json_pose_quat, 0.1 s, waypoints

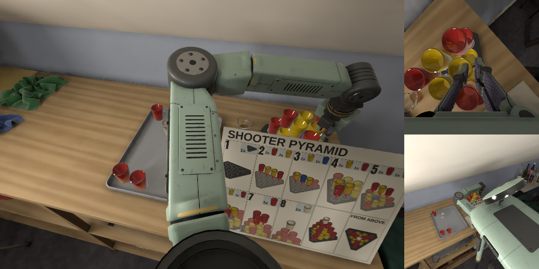R 738 -290 127, 34 -20 -92, -67 -74 -9, 13. Base. Head 12 48. Camera 233 16 584, 66 14 -74, 21 -98 0
{"arm": {"position": [0.738, -0.290, 0.127], "rotation": [0.032, 0.910, -0.361, 0.199], "gripper": 0.013}, "base": [0.000, 0.000, 0.000], "head": [0.210, 0.836]}

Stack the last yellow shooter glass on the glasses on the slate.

{"arm": {"position": [0.739, -0.291, 0.127], "rotation": [0.033, 0.910, -0.361, 0.203], "gripper": 0.015}, "head": [0.198, 0.825]}
